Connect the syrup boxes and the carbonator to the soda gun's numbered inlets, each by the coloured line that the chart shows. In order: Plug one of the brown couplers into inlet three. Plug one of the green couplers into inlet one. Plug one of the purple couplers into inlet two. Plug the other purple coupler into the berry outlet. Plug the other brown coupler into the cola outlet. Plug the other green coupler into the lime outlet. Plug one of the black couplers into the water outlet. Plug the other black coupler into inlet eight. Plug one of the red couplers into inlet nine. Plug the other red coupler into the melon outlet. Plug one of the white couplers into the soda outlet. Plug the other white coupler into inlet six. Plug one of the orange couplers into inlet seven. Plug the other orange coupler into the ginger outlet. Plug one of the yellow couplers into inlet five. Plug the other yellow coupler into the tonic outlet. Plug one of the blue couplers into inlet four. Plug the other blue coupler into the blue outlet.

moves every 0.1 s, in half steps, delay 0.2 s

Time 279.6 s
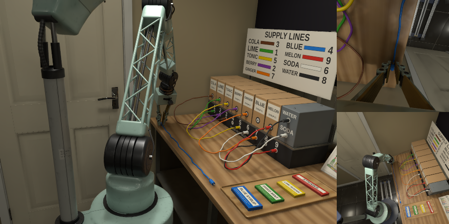C519 R494657657489594532405500468015e489487556

hold
R500478500
R502450500
R512424504500504500500
R525412512500508500500
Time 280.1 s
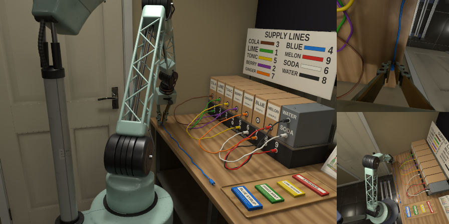C519 R494656657489594533405500468014e488486555

R542412518498514500500
R555416524498520500500
R562422530500522500500
R566422530500524498500
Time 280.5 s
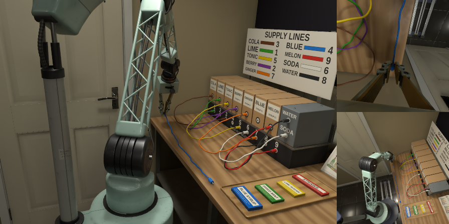C519 R499637659491594533403500474014e488479545

R566422530500524498500
R564422530502524498500
R564422530502524498500
R566422530500524498500
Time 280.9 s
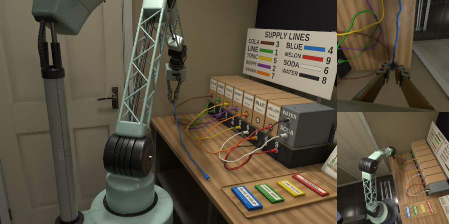C519 R513620665496594533400499491014e491477541

R566422530501524496500
R564424530501524496500
R567424528503526496500
R571428525500528498500
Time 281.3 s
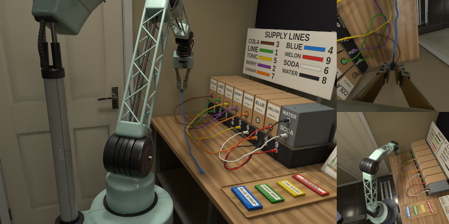C519 R527602672502594533400499509014e494476540

R571438515501530496500
R570454505499534494500
R564476491497536491500
R558498480495536491500
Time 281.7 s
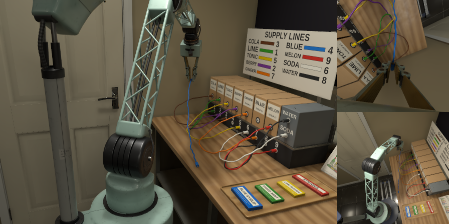C519 R543586676510594531404500530014e498478541

R547520469493536491500
R541532458492536489500
R538546451492536489500
R532552446489536490500
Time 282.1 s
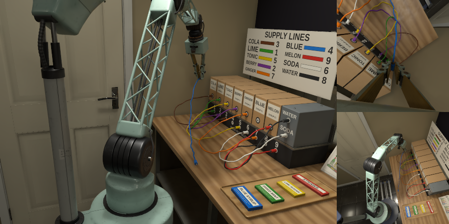C519 R554584673520595526414504551014e500479543

R531556444489536490500
R530556446489534490500
R531558444489534492500
R533560444487536492500
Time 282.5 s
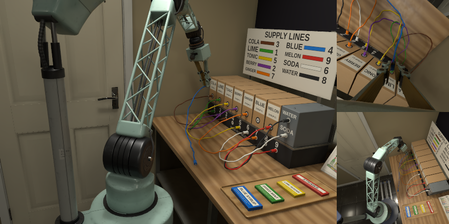C519 R564595661532594512434513574014e500480544

R535564445489536492500
R536568447489532492500
R541578456491524493500
R545590468495516495500
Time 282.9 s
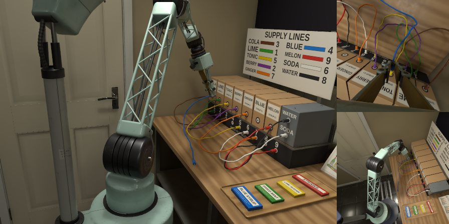C519 R571607649538592497457521588014e502484548

R548596479496508497500
R546594487
R544592490
R540584490
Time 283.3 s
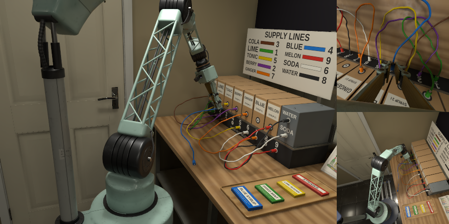C519 R581626641540591487470526592014e509492556

R529562494
R517538494
R509520497
R506512499
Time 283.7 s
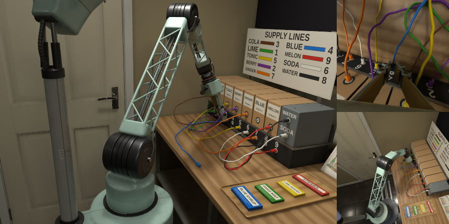C519 R590644639540591487470527592014e516499562

hold
R500502500
R500502500
hold
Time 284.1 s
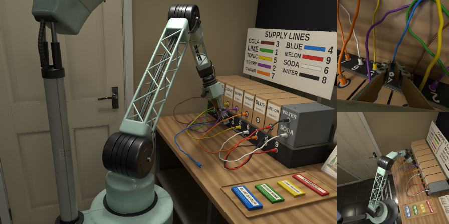C519 R592647639541591488470526592014e518500562

R500500500
hold
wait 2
R514500504
R527500510
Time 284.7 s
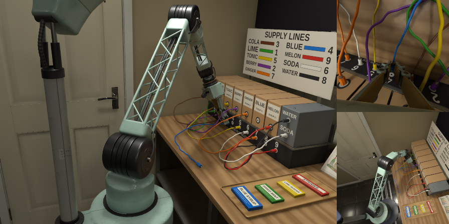C519 R592647639541591488470526592014e518500562

R527502510
R517500505
R514498504
R516498504
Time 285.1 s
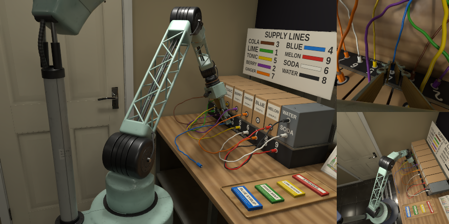C519 R596647640540591487470526592014e520503564

R517498507
R519498507
hold
R510500503
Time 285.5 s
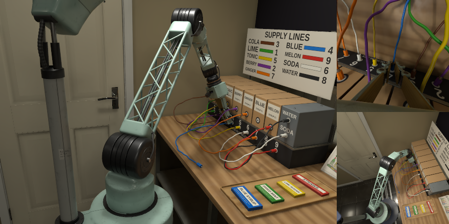C519 R598647641539591487470526592014e522504564

R510500503503498496500
hold
hold
R502500500
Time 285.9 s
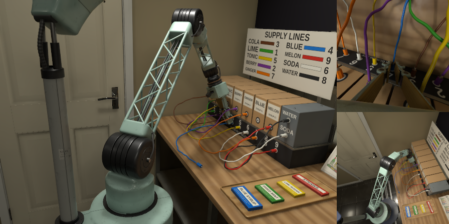C519 R599647641540591487470526592014e522504564

R496500499
hold
R498498498
hold
